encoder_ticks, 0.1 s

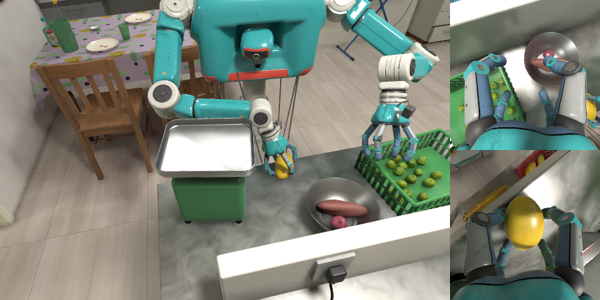R joints 58 19 -74 93 51 -64 62, 411 50 26, 19 37 -91, 89 32 31, 70, tips 0 -41 124, 40 0 123, 0 43 123, -41 0 124. L joints 41 51 -30 110 -134 81 -7, 553 270 196, 60 -12 -79, 43 -79 44, 78, tips 0 46 123, 46 0 123, 0 -46 123, -46 0 123. Torso joints 529. Camera 1051 -139 727, -72 0 -69, 5 100 -6
2712,2267,1209,3106,2631,1315,2755,70,0,-41,124,40,0,123,0,43,123,-41,0,124,2519,2624,1710,3300,524,2971,1966,78,0,46,123,46,0,123,0,-46,123,-46,0,123,529

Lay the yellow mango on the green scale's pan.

2711,2265,1208,3102,2631,1317,2753,54,0,-30,121,25,0,120,0,25,119,-25,0,120,2519,2624,1710,3300,524,2972,1966,79,0,46,123,46,0,123,0,-46,123,-47,0,122,529
